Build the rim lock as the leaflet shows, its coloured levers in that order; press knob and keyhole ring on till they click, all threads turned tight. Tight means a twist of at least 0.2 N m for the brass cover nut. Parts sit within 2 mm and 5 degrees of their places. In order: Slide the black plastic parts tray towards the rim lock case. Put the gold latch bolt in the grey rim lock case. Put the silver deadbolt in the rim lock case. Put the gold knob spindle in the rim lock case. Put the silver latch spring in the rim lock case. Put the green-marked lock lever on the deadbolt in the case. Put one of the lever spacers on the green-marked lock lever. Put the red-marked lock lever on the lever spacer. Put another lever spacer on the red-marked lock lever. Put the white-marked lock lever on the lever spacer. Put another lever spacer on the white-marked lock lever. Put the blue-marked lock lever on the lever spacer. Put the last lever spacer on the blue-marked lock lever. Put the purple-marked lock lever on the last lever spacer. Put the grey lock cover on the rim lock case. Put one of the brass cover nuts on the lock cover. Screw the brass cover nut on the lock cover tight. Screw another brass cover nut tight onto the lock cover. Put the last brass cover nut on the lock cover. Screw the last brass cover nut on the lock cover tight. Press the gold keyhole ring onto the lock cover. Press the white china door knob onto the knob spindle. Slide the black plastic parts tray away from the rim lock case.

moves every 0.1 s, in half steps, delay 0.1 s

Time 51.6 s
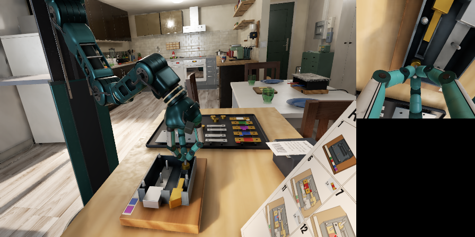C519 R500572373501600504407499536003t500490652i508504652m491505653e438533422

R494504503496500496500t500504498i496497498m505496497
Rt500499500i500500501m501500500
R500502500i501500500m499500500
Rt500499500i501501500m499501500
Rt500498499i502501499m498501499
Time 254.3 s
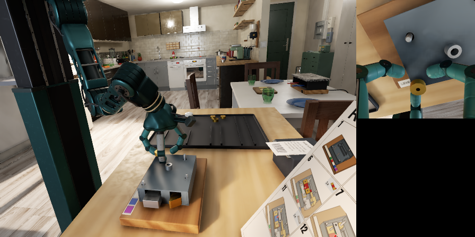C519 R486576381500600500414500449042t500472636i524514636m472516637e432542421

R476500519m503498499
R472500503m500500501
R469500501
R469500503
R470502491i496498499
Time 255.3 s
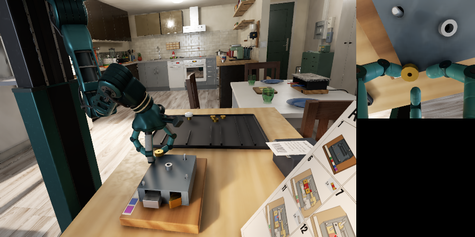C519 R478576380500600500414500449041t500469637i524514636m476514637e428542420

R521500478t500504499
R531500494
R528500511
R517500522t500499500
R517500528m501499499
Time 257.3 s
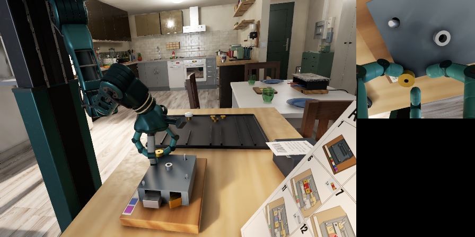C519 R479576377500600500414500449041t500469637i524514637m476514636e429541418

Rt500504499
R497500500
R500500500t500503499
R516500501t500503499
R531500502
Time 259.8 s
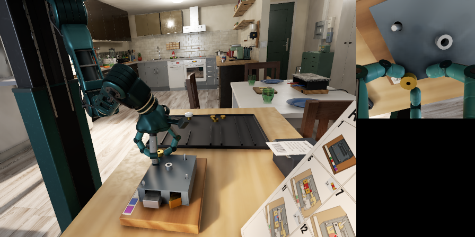C519 R481576380500600500415500447039t500473636i524514637m476514636e430542420

R503500503500476500500t500499500
hold
hold
Rt500502500i497499500m502499500
Rt500505500i495497500m504498500
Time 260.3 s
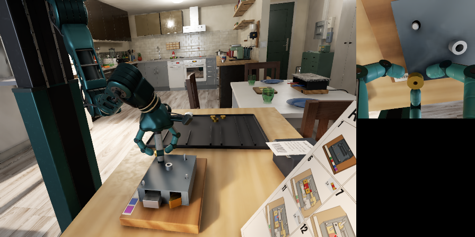C519 R481576381500600500423500436038t500472636i524514637m476514636e431541419

hold
Rt500504500i495497499m504498500
Rt500503500i495497500m504498500
Rt500503500m504498500
Rt500503500i496498500m504498500
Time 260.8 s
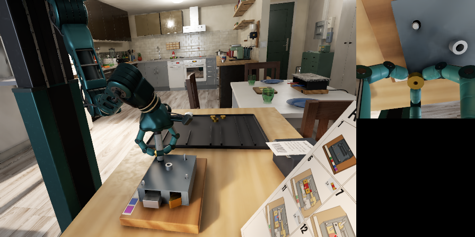C519 R481576381500600500423500437025t500478636i517510636m481511636e431541419

Rt500503500i499500500m502499500
Rt500504500m499500500
Rt500499500i499499499m501500499
Rt500506496i489494493m511494493
Rt500513490i480489483m520488484
R500500500500506500500i481489484
R500498500500534500500
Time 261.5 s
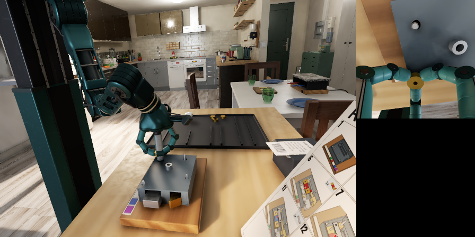C519 R482576381499600500422500438018t500483635i514508635m484509635e431541419

R499498501500564500500t500512492m519489485
R499498501499578499500i481489485m520489485
R499498501499582499500t500514490i479488482m522487482
R499498501499582499500t500516489i477487480m524486480
R500498503500576500500t500516488i476487478m525486478
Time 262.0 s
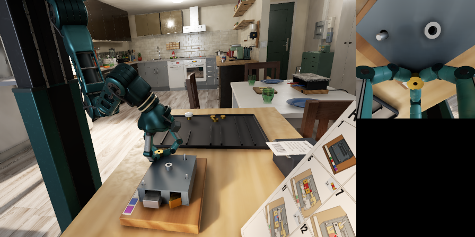C519 R481576380500600500400500500017t500484635i514508635m484509635e426546427

R500496503500550500500i476487479
hold
R501496501497504500500
hold
hold
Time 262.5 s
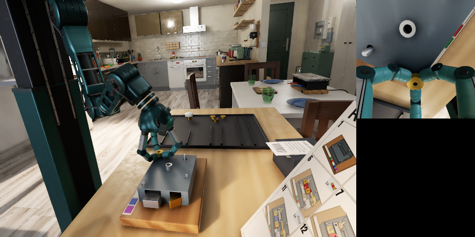C519 R481576380500600500402500521017t500484634i514508635m484509635e425547429

R500498503500540500500
R500498503500572500500
R501496504499556499500
hold
R503496503500506500500
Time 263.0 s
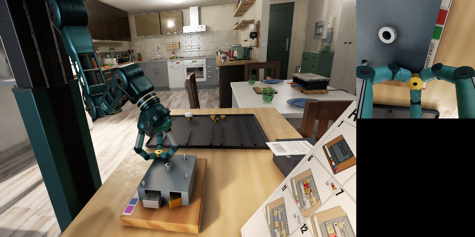C519 R481576380500600500415500552017t500484634i513508635m483510635e425548432

hold
Rt500512492i481490485m520489485
Rt500504498i493496496m508495496
R503498503499504501500t500499500i499500500m501500500
Ri500500499m500500499
R503500503500494500500t500498499i501500499m500500499
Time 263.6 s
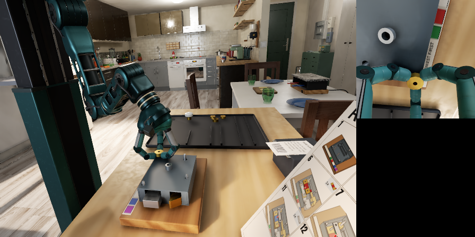C519 R481576380499600500416500554021t500482635i515509637m482510636e425548432

R503500503500464500500t500498499i501500499m499500499
R500500503500434500500t500495500i505503499m496502500
R499500501500420500500t500495501i505503499
R500500500500416500500i505503500
R501498499500416500500t500498501i502501501m500500501
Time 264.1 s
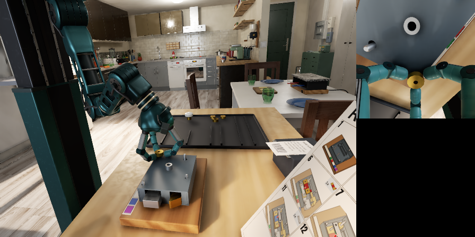C519 R481576381499600499400499500032t500476635i521512635m478513636e426546428

R501498499503416500500t500499501
R501500499503416500500
R499500499500422500500t500503500i498499500m502499500
R500500500500450500500t500505500i496498500m505497500
Rt500505500i496498500
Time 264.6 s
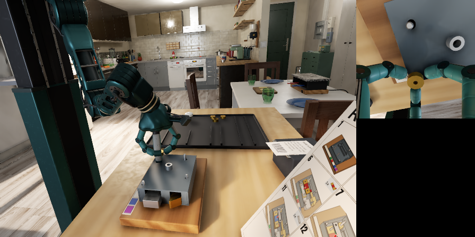C519 R481576381500600500422500437028t500478636i520512636m481511637e430542419

Rt500504500i496498500m505497500
Rt500503500i496498500m500500499
R500500500500500500500t500498500i496498500
Rt500499500i499500500m502499499
Rt500507495i491495493m513493492
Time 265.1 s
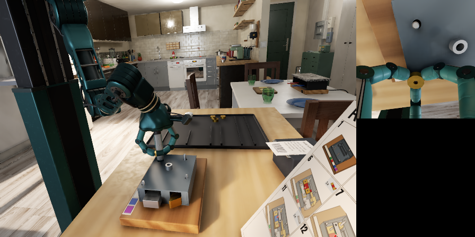C519 R481576381500600500423500436023t500480636i516509637m482510637e431541419

R500500500t500512492i485491488m518490487
Rt500510494i487492490m515491489
R501498499500506500500t500510494i485491489m516491488
R501498499500534500500t500512492i483490486m519489485
R501498499500564500500t500514491i481489484m521488483
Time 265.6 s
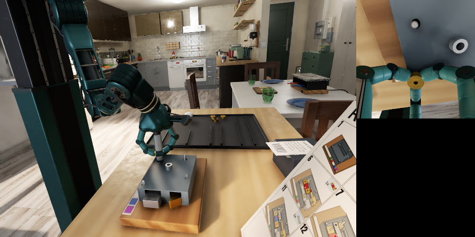C519 R481576381499600500417500444018t500482635i515509635m484509636e430542420

R501498499500580500500t500516489i479488482m523487481
R499498499499582499500t500517488i477487479m525486478
R499498501499582499500m526485477
R500498503500578500500
R501498504499552499500i479488481
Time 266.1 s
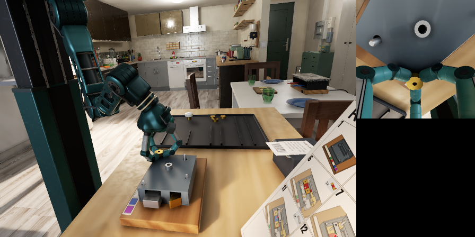C519 R481576380499600501401499512017t500482635i513508634m484509636e425546428

R504498501497522500500
Rt500519486m523487478
hold
R506498500500508500500
R504498499500542500500
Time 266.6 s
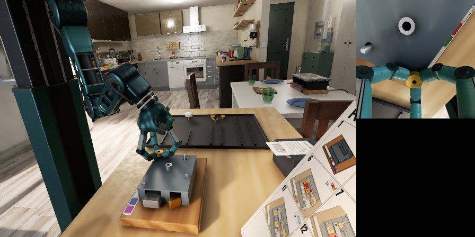C519 R481576381500600500402500522017t500481636i513508634m486508635e425547430

R504498499500570500500
R506498497499556501500
hold
hold
hold
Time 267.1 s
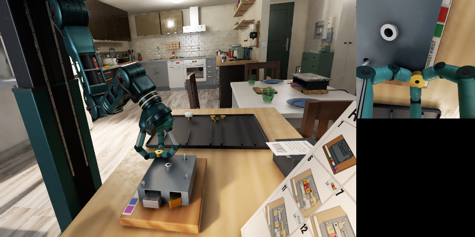C519 R482576381499600500415500552017t500484635i517510635m486508634e425548432

Rt500509494i486492492m513493492
Rt500500499i499499500m501500500
Rt500499500i499500500m499500500
Rt500499499i500500499
R499502499t500499499i501501499m500500498
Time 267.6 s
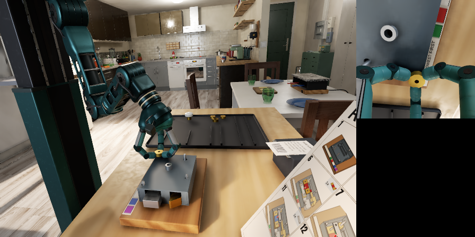C519 R482576381499600500415500553022t500481636i517510636m483510636e425547432

Rt500498499i502501500m500500499
Rt500493501i505503501m496503500
Rt500493501m494503501
Rt500496501i502501501
hold
